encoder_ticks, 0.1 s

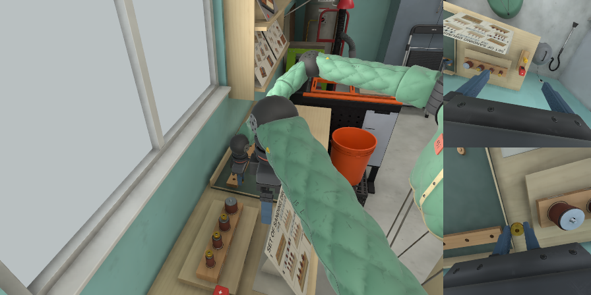R joints 92 36 -118 95 -92 63 -118, 801 -175 152, 0 0 -100, 6 100 0, 26. L joints 105 64 -83 121 106 -103 59, 619 319 583, 0 0 -100, 0 100 0, 110. Torso joints 868. Base. Camera 581 770 1058, 25 -77 -59, -96 -26 -6
3091,2461,708,3128,1007,2766,706,26,3239,2780,1102,3429,3252,871,2723,110,868,0,0,2048

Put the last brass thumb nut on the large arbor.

3097,2414,724,3112,1022,2782,731,0,3242,2779,1104,3427,3255,868,2724,110,864,0,0,2048
